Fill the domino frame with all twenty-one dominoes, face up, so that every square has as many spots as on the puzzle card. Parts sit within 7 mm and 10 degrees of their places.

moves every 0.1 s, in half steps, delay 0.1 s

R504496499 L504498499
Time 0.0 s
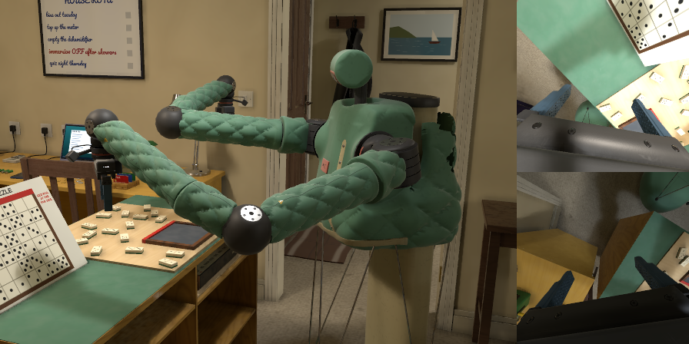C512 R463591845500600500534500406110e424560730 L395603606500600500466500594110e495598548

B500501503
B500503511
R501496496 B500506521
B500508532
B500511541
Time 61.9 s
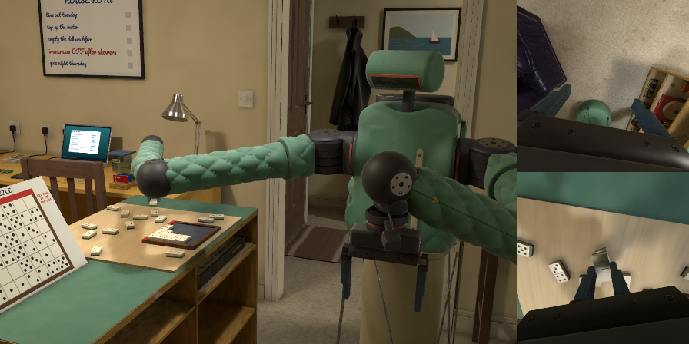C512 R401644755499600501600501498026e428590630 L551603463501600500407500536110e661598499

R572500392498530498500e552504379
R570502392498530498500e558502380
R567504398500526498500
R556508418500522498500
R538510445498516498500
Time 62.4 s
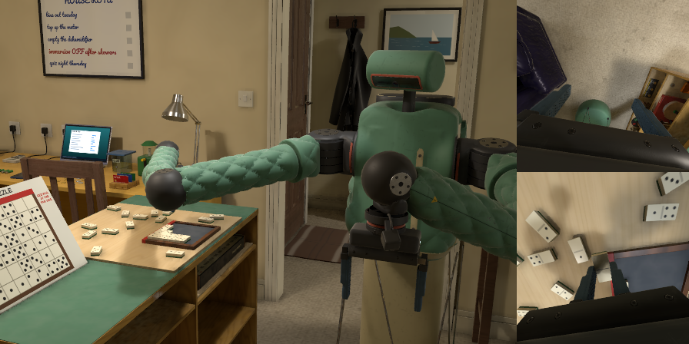C512 R419645726499600501596501472026e442590603 L551603463500600500407500536110e661598499

R520512473498508500500
R509512491
R504508497
R502502500
hold
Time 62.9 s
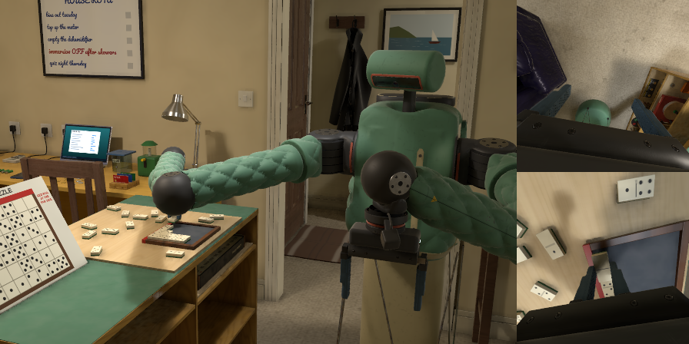C512 R423648721500600500594500467026e445590599 L551603463501600500407500536110e661598499

hold
R502498502
hold
hold
hold
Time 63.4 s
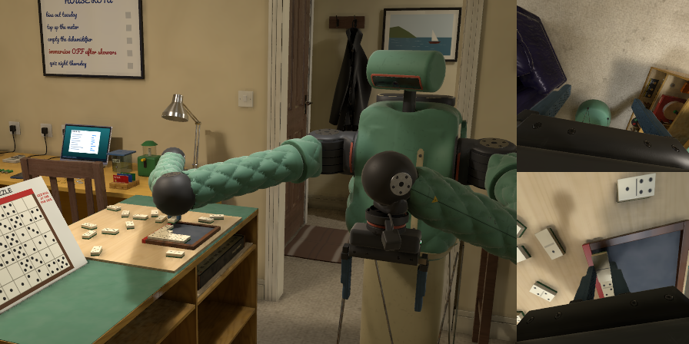C512 R423649721500600500594500467026e445590599 L551603463500600500407500536110e661598499

R502504502
R502510502
R500512500
R498512498
R498510500
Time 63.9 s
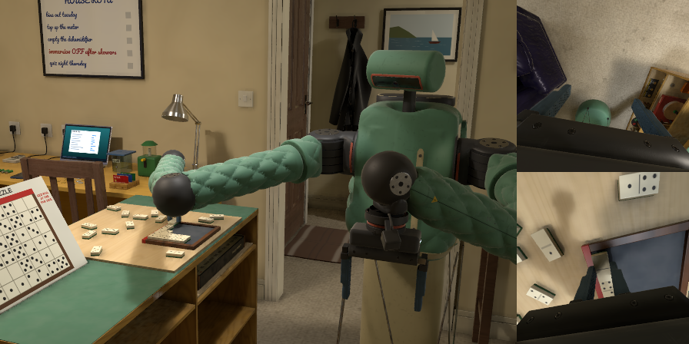C512 R422652720500600500594500467026e445591599 L551603463500600500407500536110e661598499

R498506500500500500514
R500500500500500500507
hold
hold
hold
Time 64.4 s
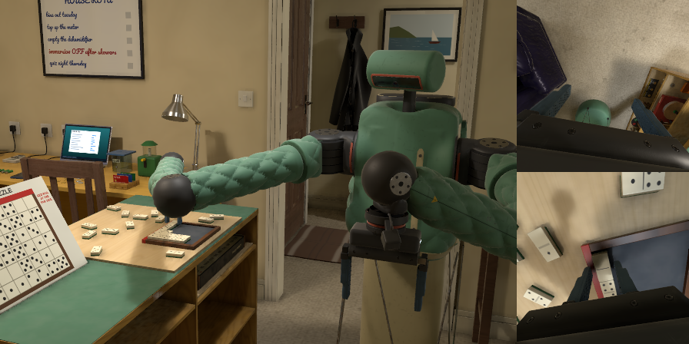C512 R422653720500600500594500467040e445591599 L551603463500600500407500536110e661598499

hold
hold
hold
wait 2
R502482502
R499470504500502500533
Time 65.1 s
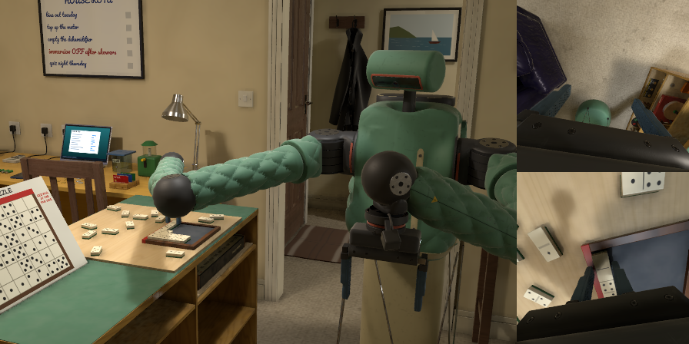C512 R422652720500600500594500467033e445591599 L551603463501600500407500536110e661598499

R482466517500512500500e495494507
R461470533500526500500e484498525
R431480551500544500500
R407488567500558500500
R395494577500564500500
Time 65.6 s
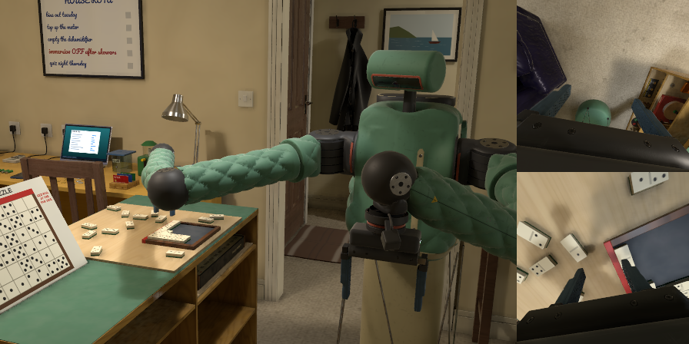C512 R407646731501600500580500440066e437588611 L551603463500600500407500536110e661598499

R387496582500570502500e455496590
R387500582500570502500e460500591
R389502580500568502500e464500593
R400508572500562502500e471500586
R420512559501550504500e479504572
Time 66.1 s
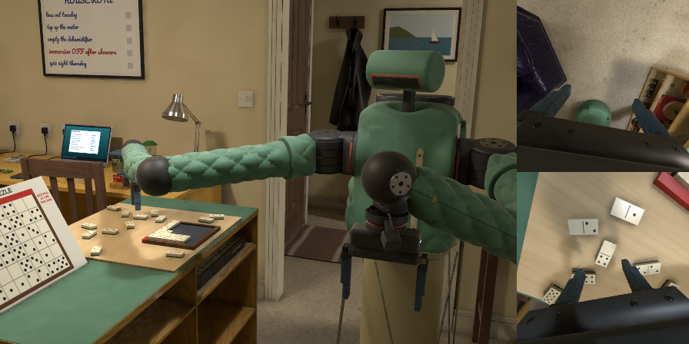C512 R377647752501600500529499404066e425586637 L551603463500600500407500536110e661598499

R449512538501532504500
R475510518500516502500
R493508505500506502500
R500504502
hold
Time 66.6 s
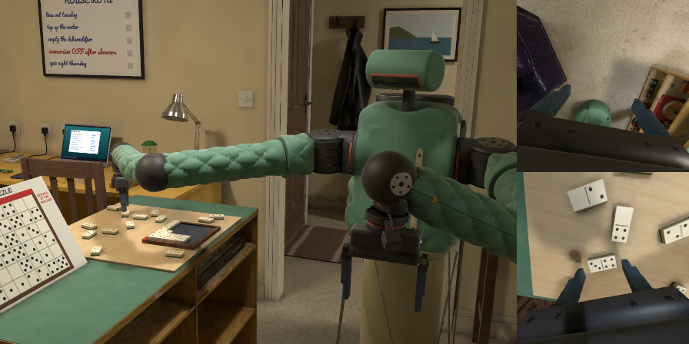C512 R369651757500600500513500401066e423586645 L551603463500600500407500536110e661598499

R502498502
hold
hold
R502506502
R502516502
R502516500
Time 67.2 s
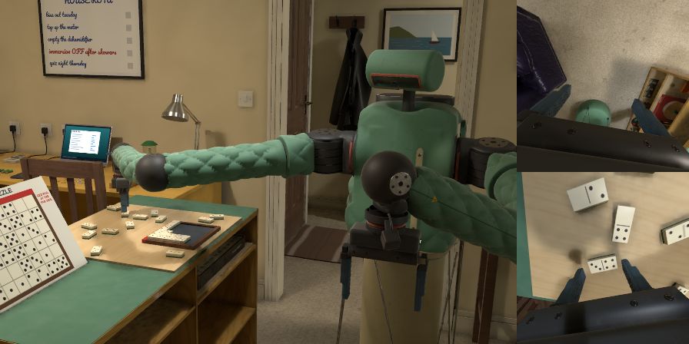C512 R369652757500600500513500401066e423587645 L551603463500600500407500536110e661598499

R502510500
R502504502
hold
hold
R502496502500500500481
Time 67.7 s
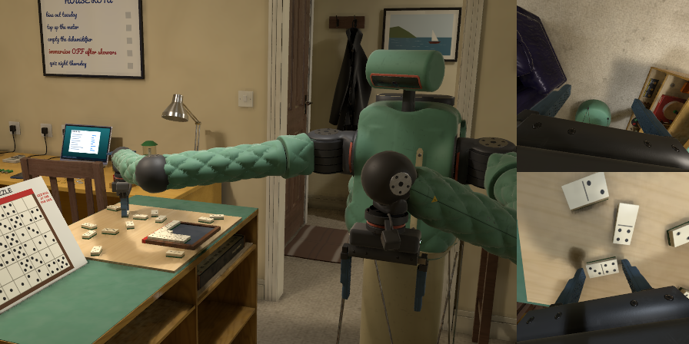C512 R369655757500600500513500401066e423587645 L551603463500600500407500536110e661598499

hold
R502496500
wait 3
R502496502500500500492
hold
hold
R504474501
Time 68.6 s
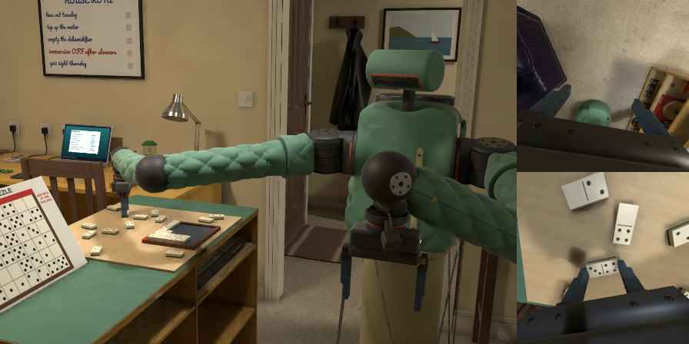C512 R369655757500600500513500401053e423587645 L551603463500600500407500536110e661598499

R506454497
R520448483500492500500
R537456464500480500500
R561472438500468500500e524506419
R582484416500460500500e536514395
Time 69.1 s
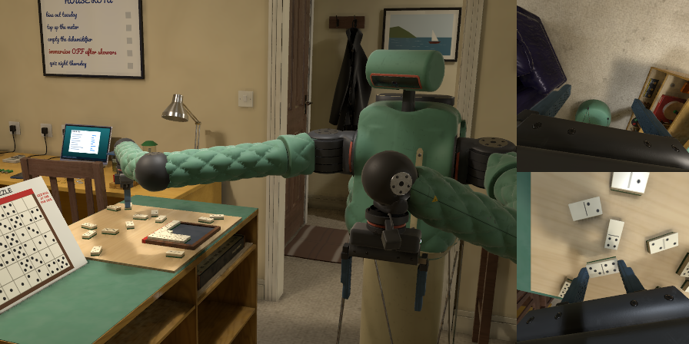C512 R377645749499600500527500404053e426584635 L551603463500600500407500536110e661598499

R594492402500454500500e548514379
R598494402500452498500
R600498399500448498500
R602498399500448498500e570512380
R603498397500448498500e577516385
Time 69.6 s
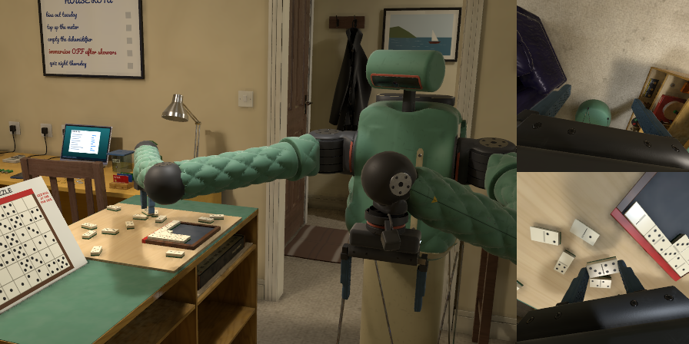C512 R403644722499600501567501426053e441586604 L551603463501600500407500536110e661598499

R600500399500450498500e584514388
R600502399500450498500e592512388
R591502409500454498500e592512401
R575508423498462498500e582514418
R554512447500472498500
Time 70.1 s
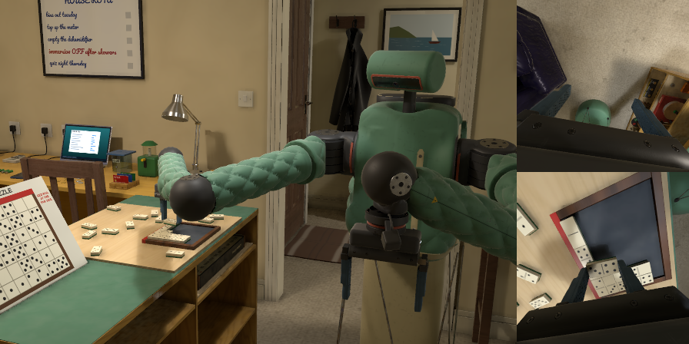C512 R427645697499600500592501460053e462588578 L551603463500600500407500536110e661598499

R530514473500484498500
R513512490
R504506499
R502502502
hold
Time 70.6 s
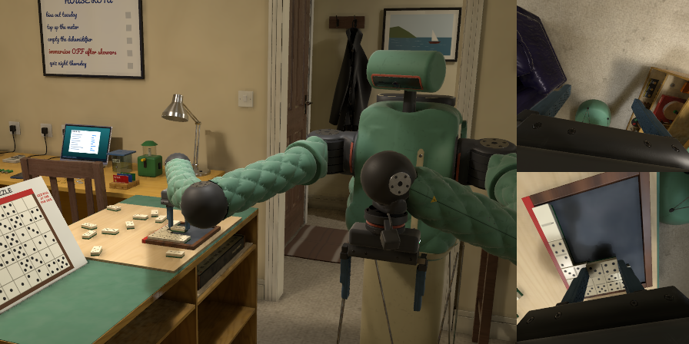C512 R431648693500600500594500467053e467590575 L551603463501600500407500536110e661598499

hold
hold
hold
R500504502
R502512500
R500514498
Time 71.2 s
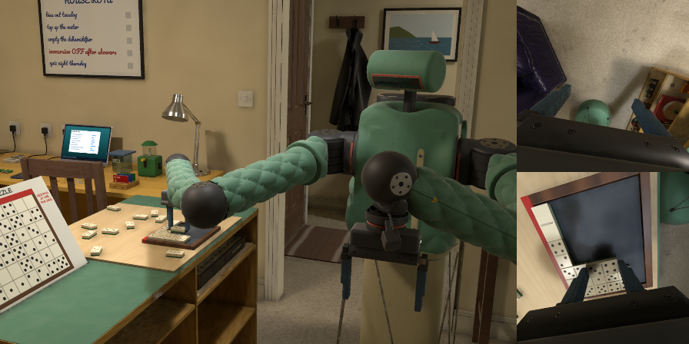C512 R431650693500600500594500467053e467591575 L551603463500600500407500536110e661598499

R497510496
R496504499
R498500500500500500514
R500498500500500500507
hold
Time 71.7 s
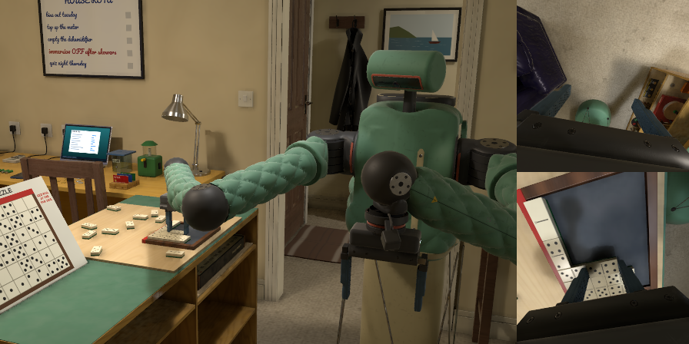C512 R430652692500600500594500467057e467592575 L551603463500600500407500536110e661598499

hold
hold
hold
R503484504
R505472507500500500506
R512468524
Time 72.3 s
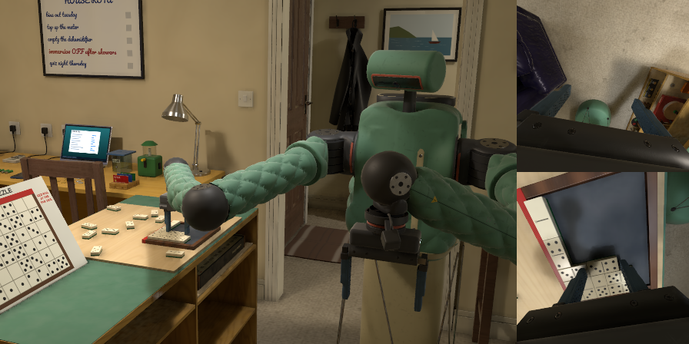C512 R430650693500600500594500467060e467590575 L551603463500600500407500536110e661598499

R522474549498502500500
R538482585498506500500
R551490616500508500500
R557498633500508500500e418522598
R558504635500506500500e420526610
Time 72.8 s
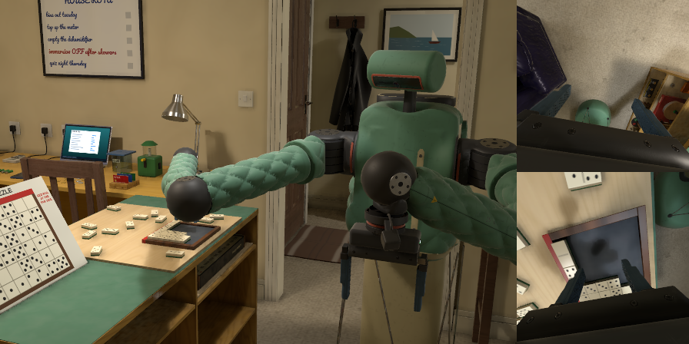C512 R439646714500600500593500463066e448591595 L551603463500600500407500536110e661598499

R553508617500506500500
R543512596502506500500
R530514564
R515512530
R508506511
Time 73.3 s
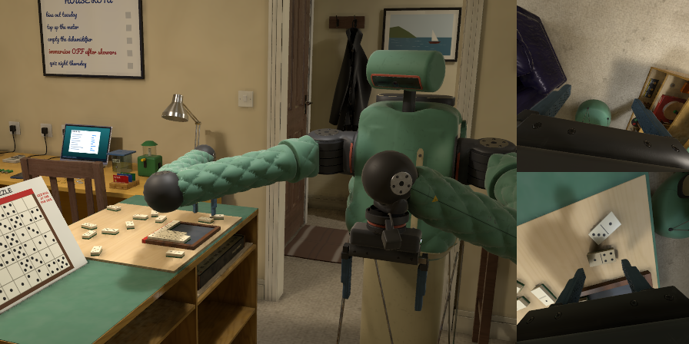C512 R449650739500600500591500459066e434593617 L551603463500600500407500536110e661598499

R505504503
hold
hold
hold
hold
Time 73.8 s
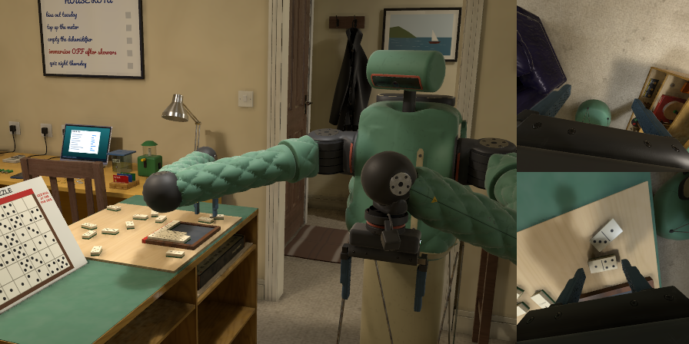C512 R450651740500600500591500459066e434594618 L551603463500600500407500536110e661598499

R502508500
R500518500
R500516502
R502510502
R502504502
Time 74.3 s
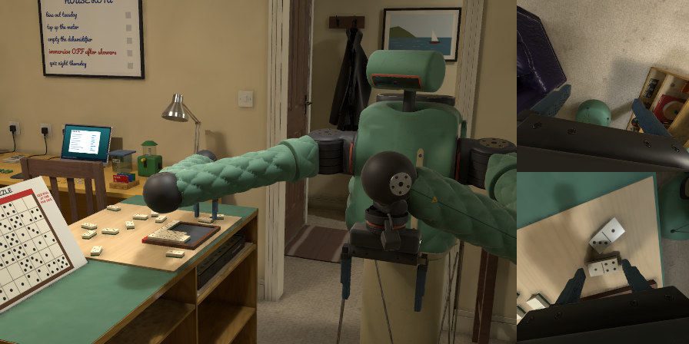C512 R449655740500600500591500459066e434594617 L551603463501600500407500536110e661598499

hold
hold
R502498502498500500481
hold
hold
R502496500
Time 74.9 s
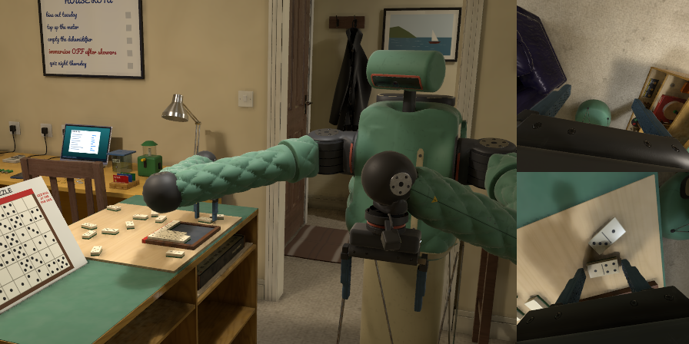C512 R449655740500600499591500459053e434594618 L551603463500600500407500536110e661598499

hold
hold
R502498502500502500492
hold
R502496502
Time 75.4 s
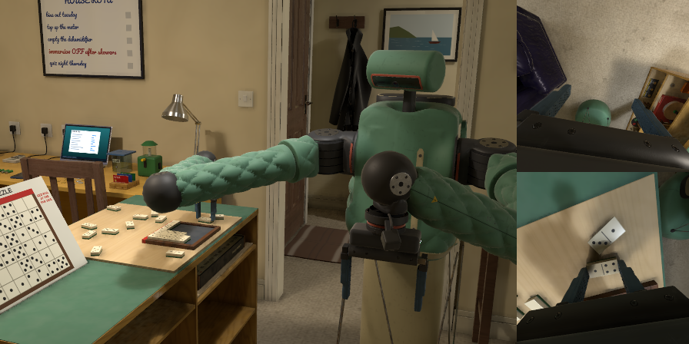C512 R449655740500600500591500458053e434594618 L551603463500600500407500536110e661598499

R502492502
R502476502e509508480
R502458498500502502500e510502476
R501452480500514502500
R499458458500530500500
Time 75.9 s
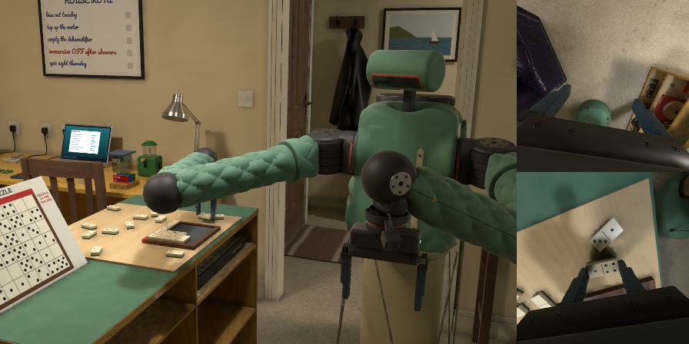C512 R449649739500600500590500456053e435593615 L551603463501600500407500536110e661598499

R495472428500548500500
R493484402500566500500
R491492388500576500500e587478373
R490496384498580500500e597478371
R490498384498580500500e605476380
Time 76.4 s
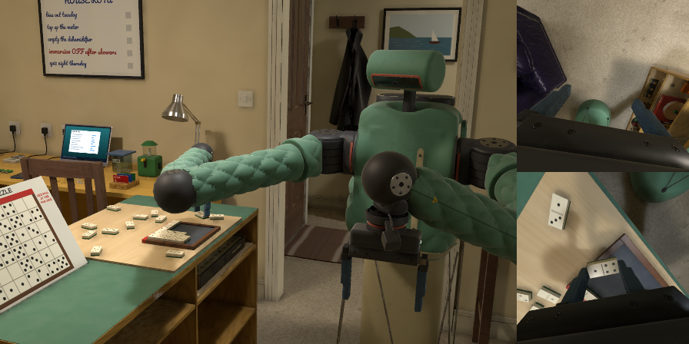C512 R447644715500600501552501415053e453586588 L551603462501600500407500536110e661598499

R490498384498582500500e612472387
R491500388498580500500
R490502394498574500500
R493506416500560500500
R497510440500544500500
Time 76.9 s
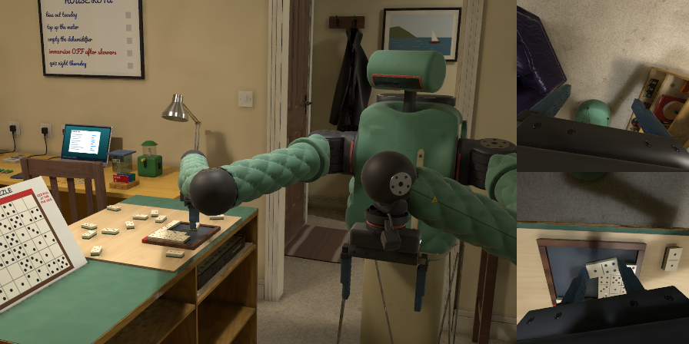C512 R444645684500600500482500402053e479579564 L551603463500600500407500536110e661598499

R497512468498524500500
R498510490498508500500
R500506500
R502502502
hold
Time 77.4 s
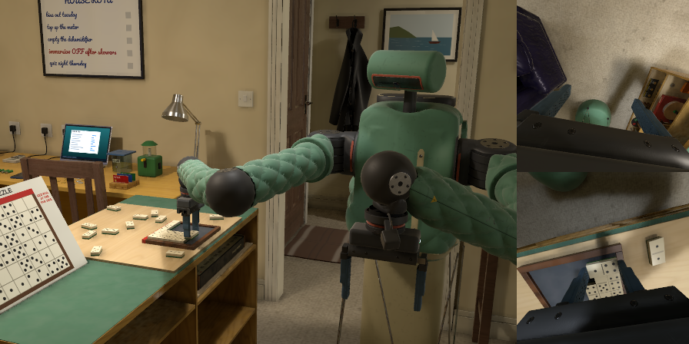C512 R443648678500600500467500406053e483578562 L551603463501600500407500536110e661598499

hold
hold
R502498502
hold
hold
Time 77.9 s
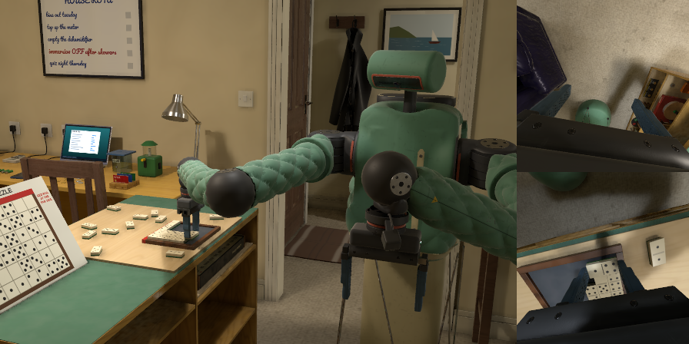C512 R443649678500600500467500406053e483579562 L551603463500600500407500536110e661598499

R502504500
R500510500
R498512502
R498512502
R498510500
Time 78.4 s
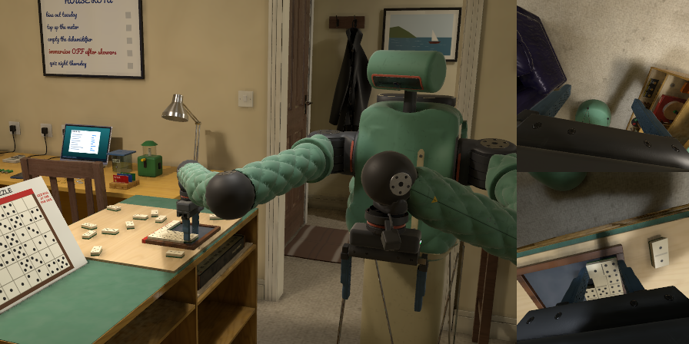C512 R443652678500600500467500406053e483580562 L551603463500600500407500536110e661598499

R498506498500500500514
R500500500500500500507
hold
hold
hold
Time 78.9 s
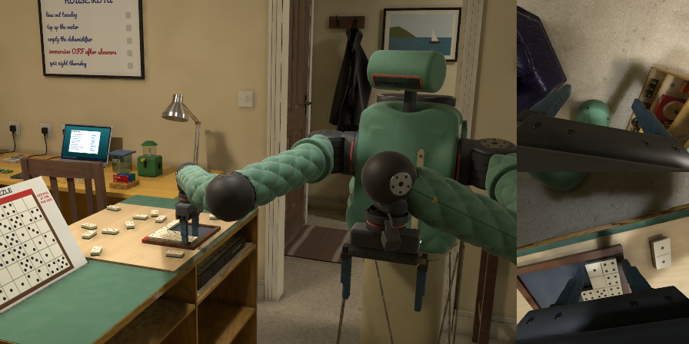C512 R442653677500600500467500406060e483581562 L551603463501600500407500536110e661598499

hold
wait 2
R502482502
R498468502500500500479
R479466509
R454472519500498500500
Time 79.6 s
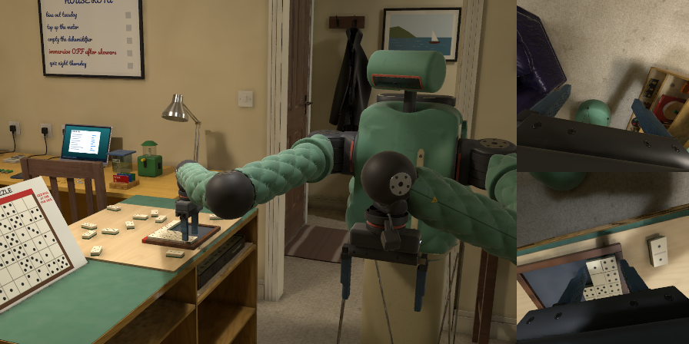C512 R442649678500600500467500406047e482578563 L551603463500600500407500536110e661598499

R420480533500496500500
R393488543500494500500
R378494547500494502500
R372496550500494502500e431516561
R374496550500494502500e435518561
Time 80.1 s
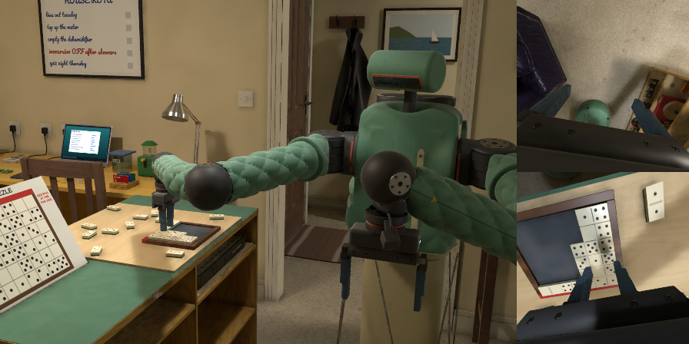C512 R415646687500600500471500404039e463578577 L551603463501600500407500536110e661598499

R372496550500492502500e434514569
R372498548500492502500e436512571
R374504548500494502500e439512574
R385510544500496502500e446522571
R407508537499496504500e459514559
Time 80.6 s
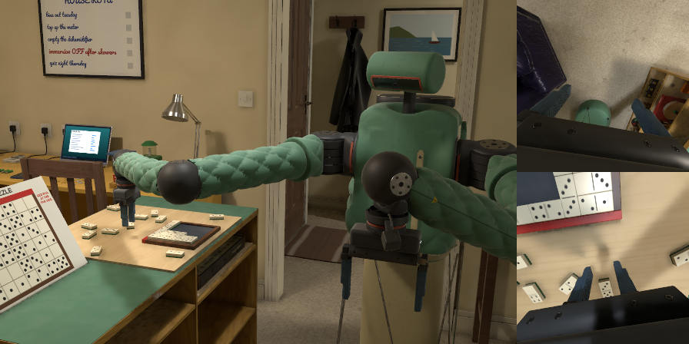C512 R380647700501600500477501403039e445581597 L551603463501600500407500536110e661598499

R441514525
R471512511500498502500
R490506504
R500504502
hold
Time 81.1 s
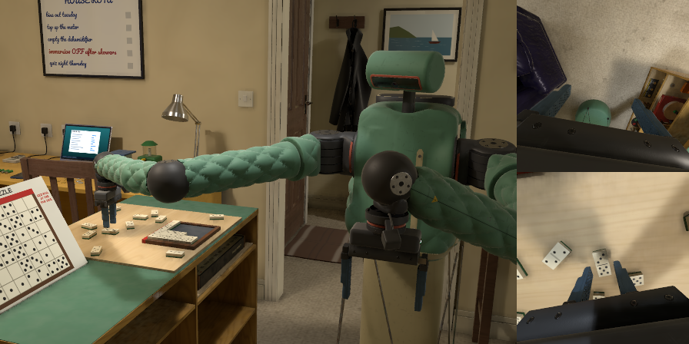C512 R368650705500600500479500402039e441583604 L551603463500600500407500536110e661598499

hold
hold
hold
R502506500
R502516500
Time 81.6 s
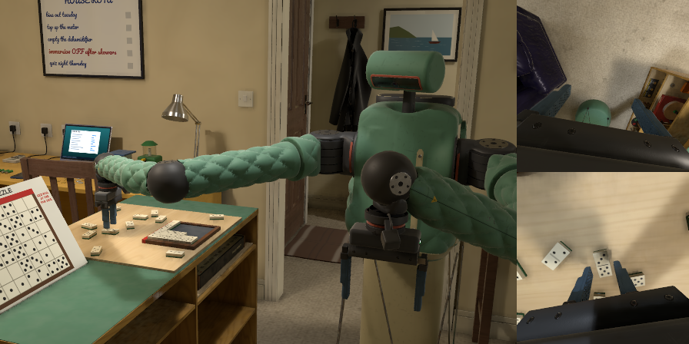C512 R368651705500600500479500402039e441583604 L551603463500600500407500536110e661598499

R502516500
R502512502
hold
R502498502
R502496502500500500481
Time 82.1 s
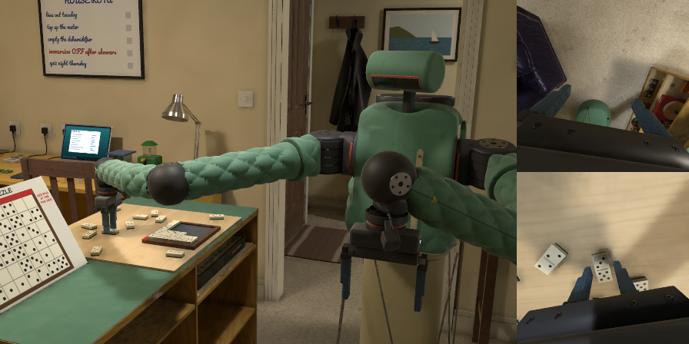C512 R368655705500600500479500402039e441584604 L551603463500600500407500536110e661598499

hold
hold
hold
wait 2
R502496500500500500492
hold
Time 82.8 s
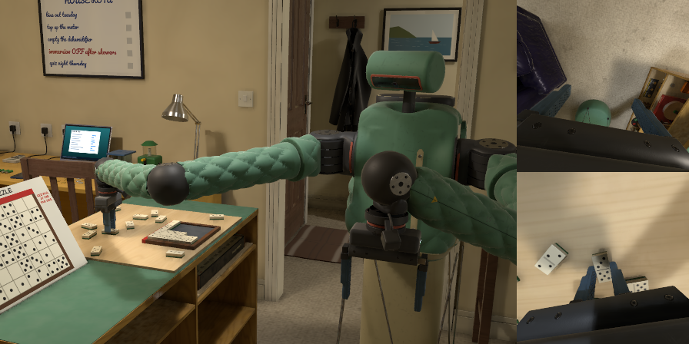C512 R368655705500600500479500402026e441584604 L551603463500600500407500536110e661598499

hold
hold
R502474502
R504452501500496502500
R516450499498482500500
R528456500500462500500
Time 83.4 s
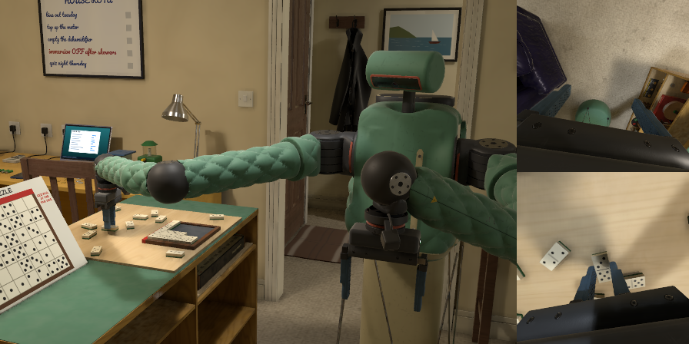C512 R369649705500600500482500402026e441581603 L551603463501600500407500536110e661598499

R545470501500438500500e518504473
R559482499500416500500e521510468
R564492498500406500500e523514468
R566496498500404498500
R568498497500402498500
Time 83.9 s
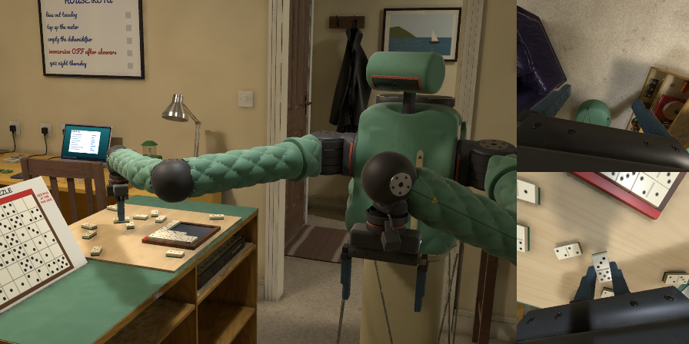C512 R382644704499600500549500413026e446581596 L551603463501600500407500536110e661597499

R568498497500402500500
R568494497500402500500
R568496495500402500500e529524465
R566498498500402500500
R568498497500400500500
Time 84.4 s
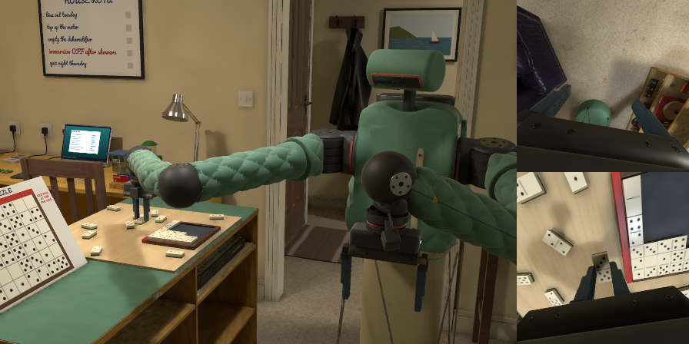C512 R401644703500600500599500486026e452584589 L551603463500600500407500536110e661598499

R569496499500402500500
R569496499502402500500
R568498497500402500500e528532473
R566500496500404498500
R558506497500414498500
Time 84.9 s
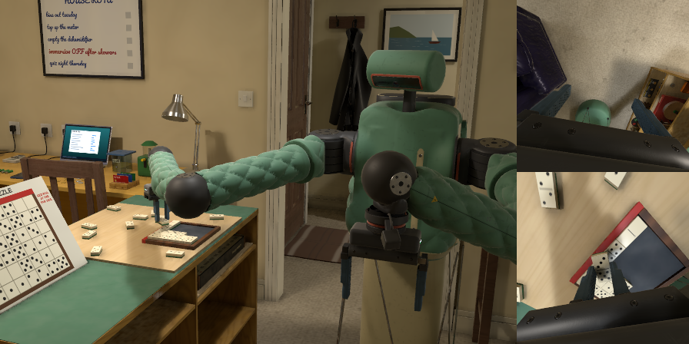C512 R419644702499600500570500571026e457590584 L551603463500600500407500536110e661598499

R544508499500434500500
R531510501500458500500
R514510502500482500500
R506508501500494500500
R502504500
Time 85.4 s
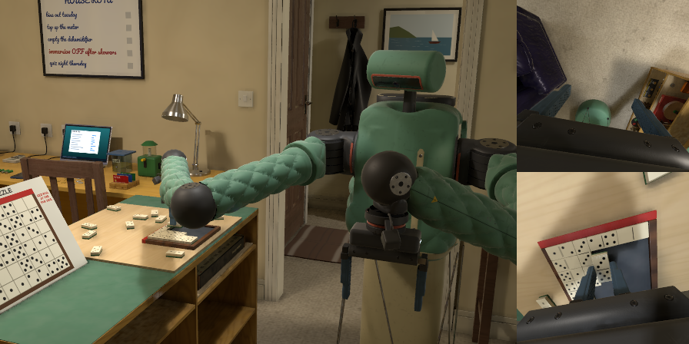C512 R427648702500600500534500594026e459593582 L551603463500600500407500536110e661598499

R502502500
hold
hold
hold
R502504502
R500510502
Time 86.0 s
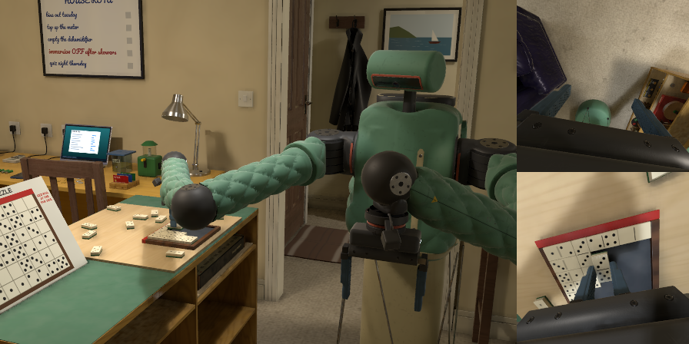C512 R427649702500600500533500594026e459594582 L551603463500600500407500536110e661598499

R498512500
R498512498
R498506498
R500500500500500500515
R500496500500500500507
